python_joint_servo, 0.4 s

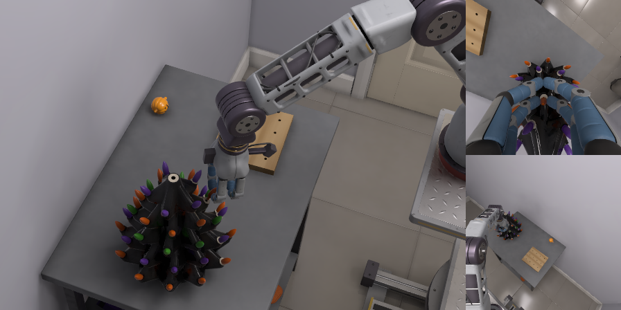R joints -40 33 88 -1 54 -83, 776 400 233, 8 5 -100, -55 83 -1, 0, tips 18 -7 146, 18 7 146, -18 12 147, -18 -13 147. Torso joints 385. Camera 486 1271 1545, 18 -58 -79, -93 -35 4
arm.servo_j([-0.697, 0.567, 1.540, -0.022, 0.942, -1.447])
arm.gripper.move(0.000)
arm.move_thumb(0.018, -0.007, 0.146)
arm.move_index(0.018, 0.007, 0.146)
arm.move_middle(-0.018, 0.012, 0.147)
arm.move_ring(-0.018, -0.013, 0.147)
torso.move(0.385)

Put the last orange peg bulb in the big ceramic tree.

arm.servo_j([-0.697, 0.579, 1.535, -0.022, 0.935, -1.446])
arm.move_thumb(0.018, -0.005, 0.145)
arm.move_index(0.018, 0.003, 0.145)
arm.move_middle(-0.018, 0.006, 0.145)
arm.move_ring(-0.018, -0.005, 0.145)
